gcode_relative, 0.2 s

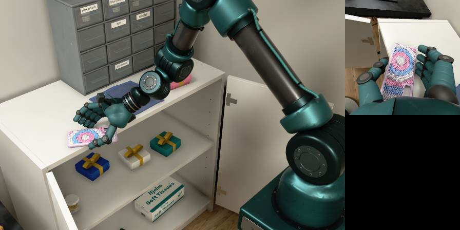R 255 -598 827, 68 -46 -57, -33 -89 32, 69, tips 0 -46 144, 35 41 147, 12 41 147, -12 41 147, -35 42 147. Camera 729 241 1542, -57 -58 -57, -72 70 0

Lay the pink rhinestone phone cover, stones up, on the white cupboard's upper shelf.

G91 G1 X0.2 Y0.0 Z-0.3 A-0.2 B0.0 C0.1 S60.7
M100 (thumb) 0.0 3.9 0.0
M100 (index) 0.0 -0.9 0.0
M100 (ring) 0.0 -0.9 0.0
